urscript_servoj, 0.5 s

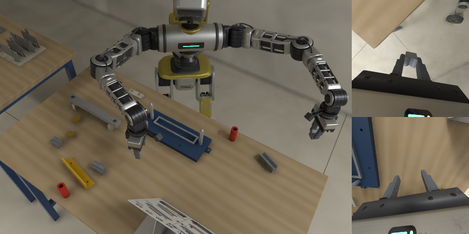R joints 104 35 -104 68 -78 89 -42, 554 -240 112, 0 0 -100, 96 -28 0, 56. L joints 111 54 -117 55 106 -88 89, 518 483 112, 0 0 -100, -100 -2 0, 30. Torso joints 362. Base. Camera 1230 -165 1119, -64 6 -77, 7 100 1
servoj([1.8093, 0.6062, -1.8080, 1.1887, -1.3536, 1.5536, -0.7306]) # right
rq_move(125) # right
servoj([1.9295, 0.9432, -2.0481, 0.9618, 1.8434, -1.5429, 1.5533]) # left
rq_move(186) # left
set_torso([0.362])
set_base([0.000, 0.000, 0.0000])

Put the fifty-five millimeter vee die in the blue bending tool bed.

servoj([1.7821, 0.7225, -1.8662, 0.9364, -1.3523, 1.5439, -0.8887]) # right
servoj([1.9307, 0.9427, -2.0481, 0.9616, 1.8429, -1.5442, 1.5534]) # left
rq_move(210) # left
set_base([0.000, 0.000, -0.0004])
